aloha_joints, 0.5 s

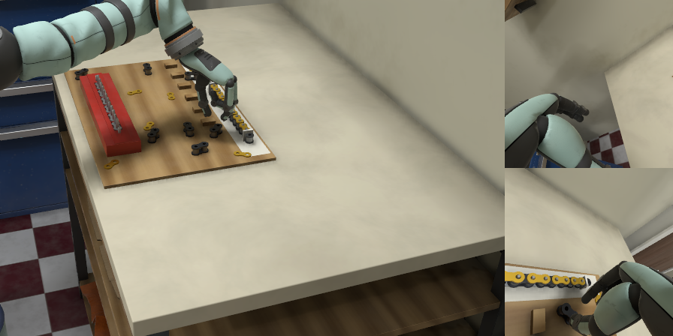R joints 19 69 -4 88 66 -102 105, 470 -598 877, 0 1 -100, 38 -93 -1, 9, tips 13 23 104, 13 53 104, 6 37 62. L joints 131 36 -82 95 120 -102 119, 466 -56 1175, 0 0 -100, -100 0 0, 81, tips 13 10 103, 18 -89 104, 3 -90 105. Torso joints 228. Camera -212 -1378 1426, 59 60 -54, 73 -69 4
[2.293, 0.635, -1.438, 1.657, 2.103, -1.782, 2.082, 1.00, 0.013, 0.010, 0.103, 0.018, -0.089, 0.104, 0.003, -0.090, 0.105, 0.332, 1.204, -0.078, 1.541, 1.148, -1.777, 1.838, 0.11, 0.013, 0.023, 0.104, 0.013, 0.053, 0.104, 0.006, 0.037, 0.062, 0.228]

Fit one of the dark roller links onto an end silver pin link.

[2.293, 0.635, -1.438, 1.656, 2.103, -1.782, 2.081, 1.00, 0.013, 0.010, 0.103, 0.018, -0.089, 0.104, 0.003, -0.090, 0.105, 0.335, 1.182, -0.096, 1.516, 1.104, -1.743, 1.834, 0.13, 0.012, 0.023, 0.104, 0.013, 0.056, 0.105, 0.005, 0.037, 0.062, 0.228]
